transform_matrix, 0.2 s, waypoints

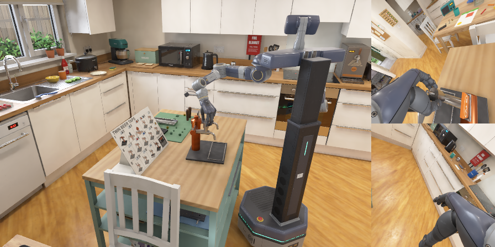R 331 -404 255, 0 0 -100, 100 0 0, 96, tips 15 -12 123, 21 106 124, 4 106 125, -13 107 122, -28 104 102. L 52 587 246, 1 0 -100, 99 15 1, 26, tips 16 -25 124, 23 -65 125, 6 -66 125, -9 -41 58, -21 -40 53. Base. Camera -1195 1183 877, 85 -32 -42, -35 -94 0
right matrix: 0.000 1.000 -0.002 0.331 1.000 0.000 0.000 -0.404 0.000 -0.002 -1.000 0.255; gripper: 0.096; thumb: 0.015 -0.012 0.123; index: 0.021 0.106 0.124; middle: 0.004 0.106 0.125; ring: -0.013 0.107 0.122; little: -0.028 0.104 0.102
left matrix: -0.147 0.989 0.011 0.052 0.989 0.147 -0.001 0.587 -0.003 0.011 -1.000 0.246; gripper: 0.026; thumb: 0.016 -0.025 0.124; index: 0.023 -0.065 0.125; middle: 0.006 -0.066 0.125; ring: -0.009 -0.041 0.058; little: -0.021 -0.040 0.053
base: 0.000 0.000 0.000

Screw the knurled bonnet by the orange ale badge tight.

right matrix: -0.001 1.000 -0.001 0.330 1.000 0.001 0.001 -0.404 0.001 -0.001 -1.000 0.256
left matrix: 0.503 0.864 0.008 0.052 0.864 -0.503 -0.009 0.587 -0.004 0.012 -1.000 0.246; gripper: 0.011; thumb: 0.017 -0.047 0.118; index: 0.022 -0.054 0.122; middle: 0.006 -0.055 0.121; ring: -0.009 -0.041 0.057; little: -0.021 -0.041 0.052
